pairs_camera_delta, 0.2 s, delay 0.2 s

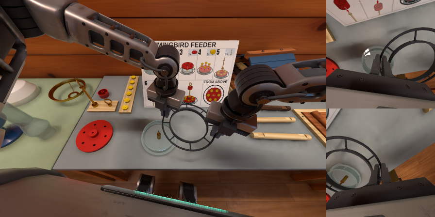R 179 85 372, 1 62 78, 90 34 -28, 7. L 8 19 423, 0 62 79, 90 34 -27, 7. Base. Head 10 52. Camera 446, 0 -62 -78

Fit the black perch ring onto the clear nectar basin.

R: position x=-79 y=+6 z=-3 rotation rx=-0.2 ry=-1.9 rz=-2.2 grip=-7 | L: position x=-81 y=+15 z=-9 rotation rx=-0.5 ry=-2.1 rz=-2.0 grip=-7 | base forward=+0 left=+0 turn_left=+0.0 | head pan=-0.1 tilt=-0.1
